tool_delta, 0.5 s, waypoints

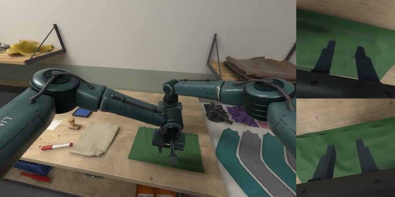R 107 464 456, 3 100 -1, 99 -3 -14, 36. L 75 461 291, 2 99 16, -98 -1 20, 36. Base. Head 0 34. Camera 1200, 0 56 83, 100 0 0

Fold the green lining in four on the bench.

R493498498502495504500 L500500500500500500500 B500500500
